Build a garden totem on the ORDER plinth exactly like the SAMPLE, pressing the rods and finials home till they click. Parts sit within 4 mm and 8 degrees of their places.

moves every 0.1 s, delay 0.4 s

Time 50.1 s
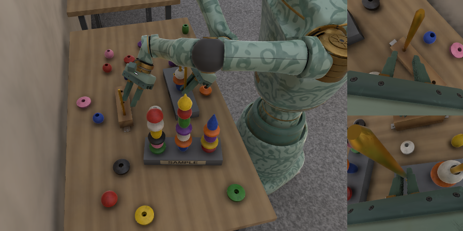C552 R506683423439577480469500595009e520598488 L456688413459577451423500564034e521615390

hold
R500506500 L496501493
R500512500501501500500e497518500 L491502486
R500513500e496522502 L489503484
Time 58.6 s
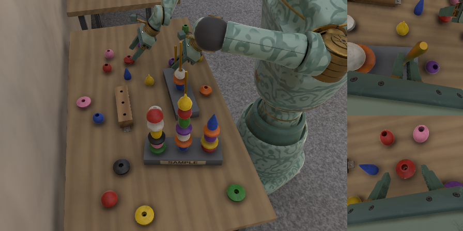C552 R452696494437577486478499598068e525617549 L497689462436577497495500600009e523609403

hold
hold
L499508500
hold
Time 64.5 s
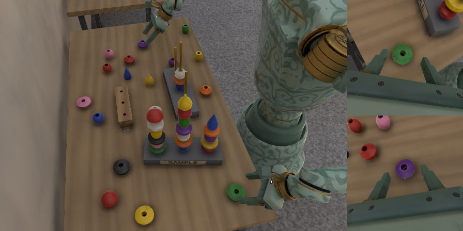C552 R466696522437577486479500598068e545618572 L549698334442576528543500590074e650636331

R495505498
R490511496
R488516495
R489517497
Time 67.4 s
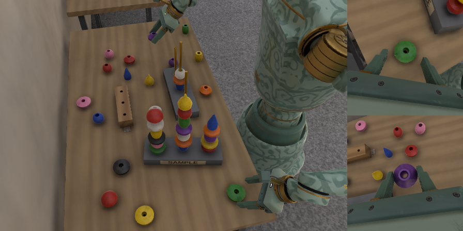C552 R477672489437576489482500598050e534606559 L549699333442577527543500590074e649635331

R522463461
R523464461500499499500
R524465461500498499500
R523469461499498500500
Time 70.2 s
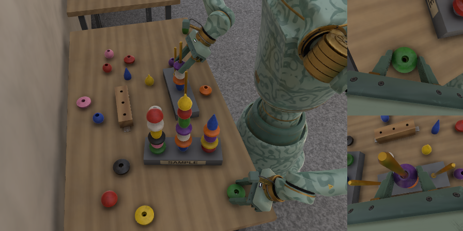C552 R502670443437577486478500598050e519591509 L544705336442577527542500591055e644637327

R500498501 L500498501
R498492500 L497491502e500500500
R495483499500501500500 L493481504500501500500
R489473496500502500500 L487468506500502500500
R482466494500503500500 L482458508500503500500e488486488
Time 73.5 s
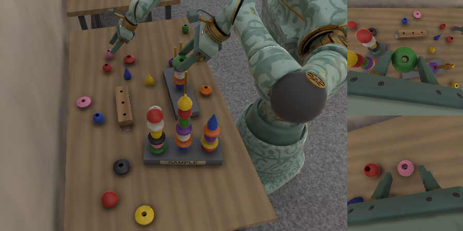C552 R428696504437577486479500598060e521625540 L503635407436576504507500600055e551591333

L501509507
hold
L501499500
hold
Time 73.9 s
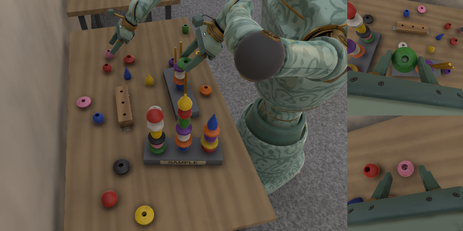C552 R428696504437576486479500598060e521625540 L506647419436576493490500599055e537585353

R500500500 L501500500500499500500
R495505499 L502502500
R490511498 L503504500500500500500
R489516497 L503507500
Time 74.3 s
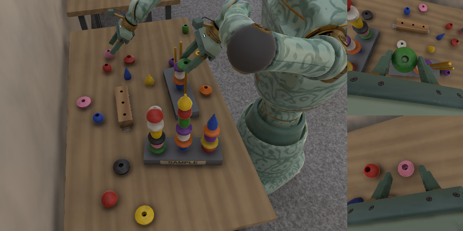C552 R428696503437576486479500598060e521625540 L506649421436576492487500599055e535585357

R489517498 L502509500
R493514499500500500500 L501511500
R497508500500500500479 L501514500
R499503500 L501522500
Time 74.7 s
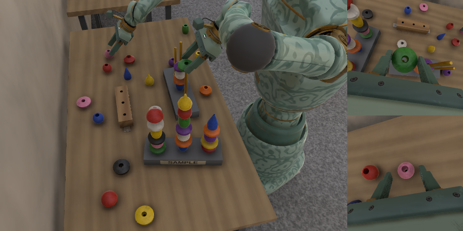C552 R425698503437576486479500598060e520627537 L507650421436576491487500599055e535585358

L501530500
L501540500
L501548500
L502553500
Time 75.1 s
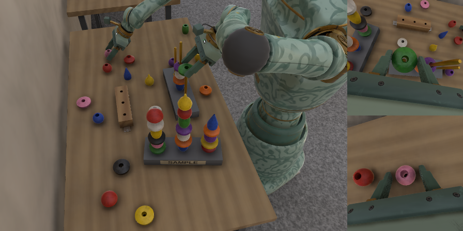C552 R422704503437577486478500598041e519633531 L507656421436576491487500599055e532590359

L502553500
L502545500e496550498
L502535500e502551490
L502522500e505538490
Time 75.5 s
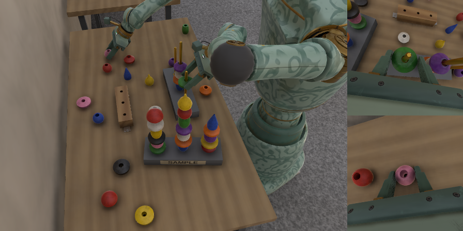C552 R422704503437577486478500598041e519633531 L507675421436576491487500599055e527604363

L502512500e504522493
L502506500
L502504500500500499510
hold
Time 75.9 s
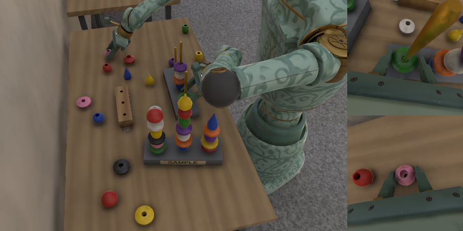C552 R422704502437577486478500598041e519633530 L507692421436576491487500599055e526623361

hold
hold
R502498499 L500498500
R504492496 L502491501500501500500
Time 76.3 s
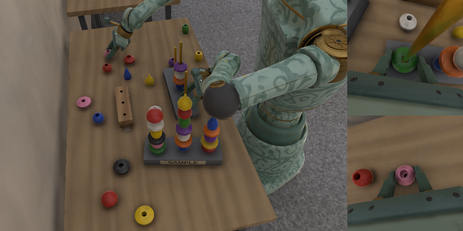C552 R422704502437577486478500598041e519633530 L507695421436576491487500599055e527626361

R507484492e499481508 L504481501500502500500
R515475485 L502468500500503500500
R523469478 L496459499500505500509
R529467472500499500500 L485456496500507500500
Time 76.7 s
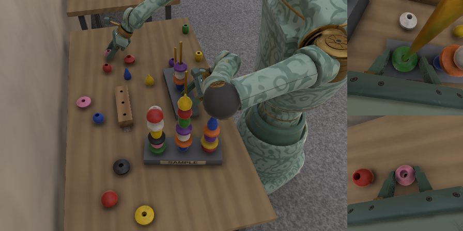C552 R422704502437577486478500598041e519633531 L507695421436577491487500599065e527626361

R533469469 L474458492500509500500
R534471466 L466463489500509500500
R535472465 L462468487500509501500
R535472464e500478497 L460472486500509501500
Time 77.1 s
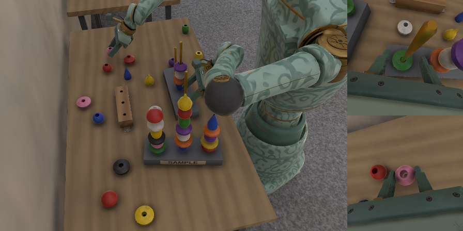C552 R429693495437576486479500598041e520620537 L507681421436577495493500600075e529615355

R535473464e499479493 L459475485500509500500
R534474463e498479488 L459478482500509500500
R534474463e498479486 L459480480500510501500
R534474462e497480481 L461483478500509501500
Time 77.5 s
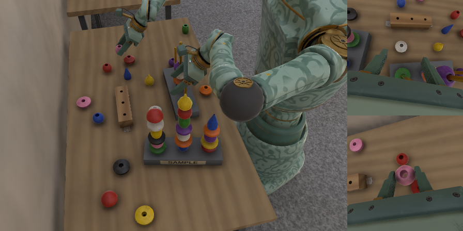C552 R442683483437576486478500598041e521613539 L494668417436577503504500600074e535610345

R533474461e497479477 L462486476500509501500
R532474461e498477473 L465489474499509501500
R532474461e499478472 L468492471499509500500
R532473462e501477470 L472493469500508500500
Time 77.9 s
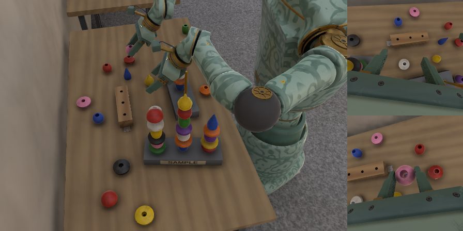C552 R458671466437576486478500598041e520602533 L475657408437577513519499598074e542609337

R533475462e503477468 L475496466500508500500
R536476463e506474468 L479498463500508501500
R538479465499500499500 L484502460499508501500
R541482467 L488507457499509501500
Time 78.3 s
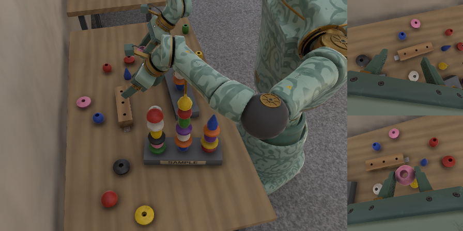C552 R471661450437576486478499598041e520593522 L460653397439577521532500595074e544610334

R543485468 L492514455500509500500
R543491471 L498525457500507500500
R541496475 L503535463499506500500
R531502484 L507543473499504501500
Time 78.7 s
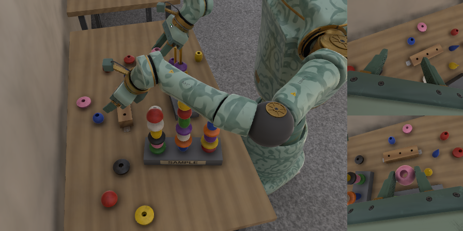C552 R486651435437577486478500598041e523583508 L452653381442577528543500590074e547614330

R521506491 L510549480500503501500
R510505497 L512551486e509519495
L512551489
L511548492
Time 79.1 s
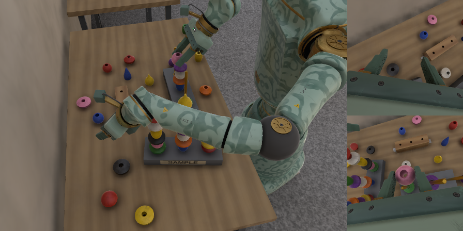C552 R501648425437576486478500598041e527577497 L451662366445577533551499586074e550620328

L509544493
R500500500 L506533494
L504522496
L502510498
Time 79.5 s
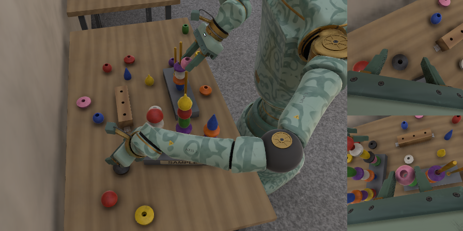C552 R507650422437576486478500598041e528576493 L455684359445576535553500585074e554628326

hold
hold
hold
hold
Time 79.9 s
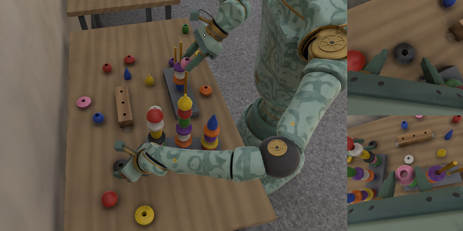C552 R507650422437577486478500598041e528577493 L457699356445576535553500585074e556635326

hold
L500499501
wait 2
R501499500
hold
R501500500 L500500501
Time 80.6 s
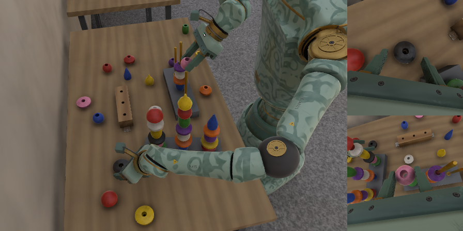C552 R507650422437577486478500598041e528577493 L457699356445576534553500585074e556636327

R500505501 L496503503
R500511501 L491506506
R500514501 L488509507
R501515501 L489510506
R501521500 L494508504
R501530500 L497504503500500500478
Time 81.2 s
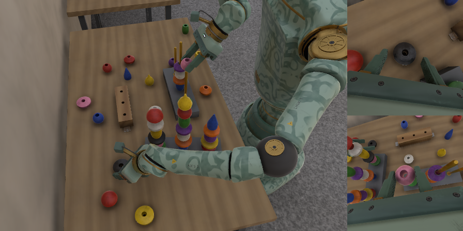C552 R507651422437577486478500598041e528577493 L456700357445576534553500585074e555636327

R501540500 L499502501
R501548500
R501552500e488544488
R501551500e484555499
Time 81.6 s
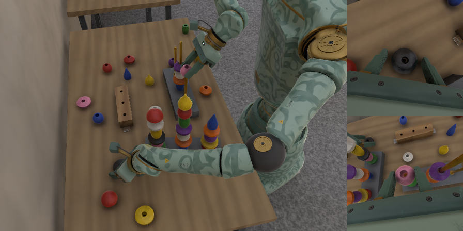C552 R507662422437577486478500598041e525583489 L452704359445576535553500585058e550639332

R501538501e487551504
R501523501e493532504
R501511501e497517503
R501506501500500500510e498512503
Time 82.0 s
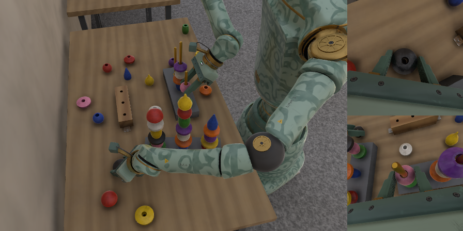C552 R506683422437577486478500598041e520601485 L452704359445576535553500585055e550639332

R501503500e499508502
hold
hold
R501498501 L501499500
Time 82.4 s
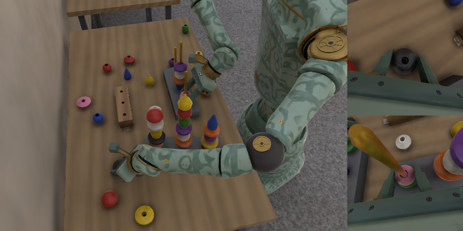C552 R507690423437577486478500598051e518611487 L452704359445576535553500585055e550640332

R506493502500502500500 L502491500
R513485504500503500500 L503480499
R521475512500506500500 L505464497e507478487
R524468522500508500517 L508453496
R518463532501508500500 L510446497
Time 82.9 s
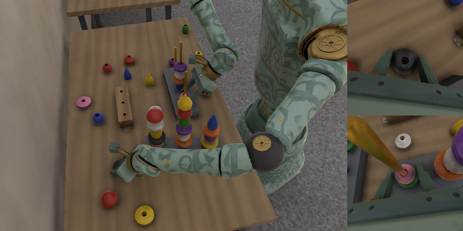C552 R507690423437577486478500598051e518611487 L452704359445576535553500585055e550639332

R508462540501507500500 L511444498
R495467546 L512443499500499500500
R485473550 L513443500
R482481552500499500500 L514443504500498500500
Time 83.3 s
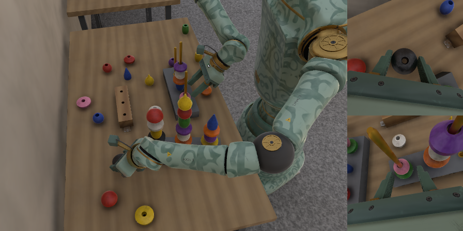C552 R514681427436577490486501599051e520602486 L454691358445576534553500585055e553632327

R482489551500498500500 L515443508500497500500e511476493
R483503543501498500500 L518446514500496500500e511476494
R484518533501497500500 L520450521500495500500
R487535525501496501500 L522460530500493499500
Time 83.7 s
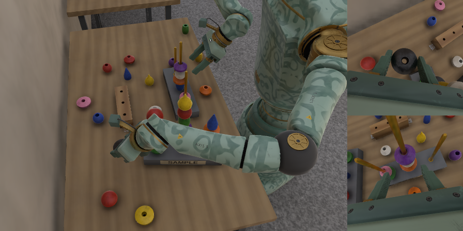C552 R514667445436577494491500600068e520589503 L459668357445576534552500585055e559622322

R491545522500497501500 L522470538500491500500
R498545525e501549529 L523483543500491500500
R502539530500499500500e510554541 L523493546501491500500
R495525533e519540547 L523500546501491500500
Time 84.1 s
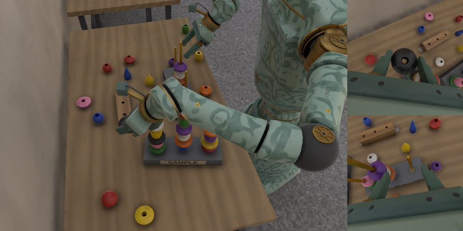C552 R507668463437577492487500599068e521593528 L467646363443576530547500588055e564613319

R483510532500498500500 L522504546500491500500
R471497528500497501500 L522505545500491500500
R466490524500496501500 L522506545501491500500
R471491520500497500500 L522504544501491499500
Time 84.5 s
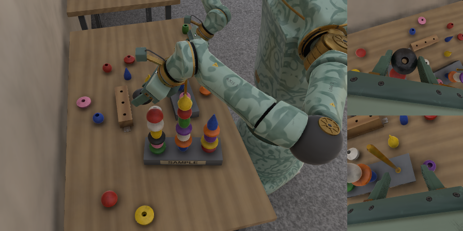C552 R505688475437577489484500599068e524617546 L477639382439576521533500594055e561607321

R480495514500497500500 L521501541501492499500
R490498508 L517498531500494500500
L512496521500496500500
L507496510
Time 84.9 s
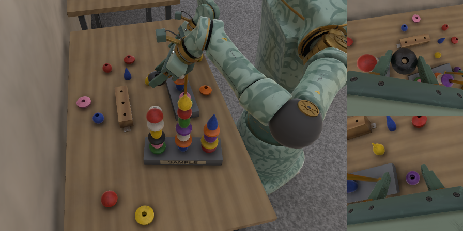C552 R493686486437576486479500598068e533614559 L486641401437576513521500598055e550602330

hold
hold
hold
hold
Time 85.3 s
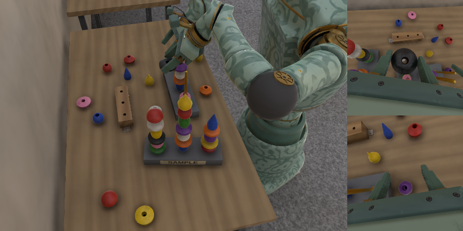C552 R489686489437577485477500597068e534614561 L492641412436576508513501599055e544596338

B500499501
B500493509
B499481523
B499468540
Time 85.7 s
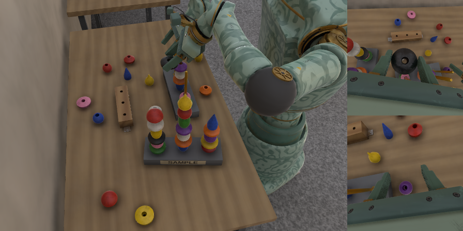C552 R489686489437577485477500597068e534614561 L492640413436577508513500599055e543596339

L501499503 B500457553
L500499502500499500500 B501451560
B501449562
B500453558
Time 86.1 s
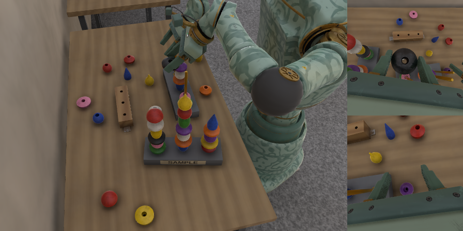C552 R487686488438577483473500596068e531614562 L494641412436577505508500600055e547596340

B500460550
B500471536
L501500499 B500484520
hold
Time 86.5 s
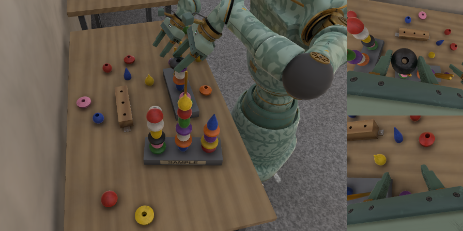C552 R481686485442577472457500590068e512614565 L500641412436577494490500600055e564596349

hold
hold
hold
R499500501 L501500502
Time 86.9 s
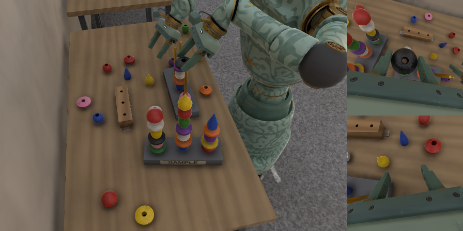C552 R478686483445577467449500586068e499614565 L504641412437577488481500598055e575596356

R493502504500502500500 L502504505500498500500
R484506508500504500500 L504508509500496500500
R472511514500506500500 L506513516500495500500
R462515519500508500500 L507517520500494500500
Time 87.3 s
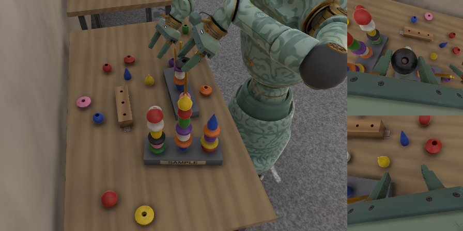C552 R478686483445577467449500586068e499614565 L504641412437577488481500598055e575596356

R458516521500509500500 L506516517500494500500
R459515519500508500500e500504500 L504511511500495500500
R468511514500506500500e498502495 L503505506
R480508508500504501500 L502501502
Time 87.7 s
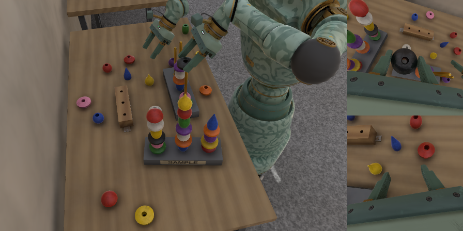C552 R467690488442577472456500590068e500616567 L506646418438577484474500597055e568594361

R491504504
R498501501500501500500
hold
hold
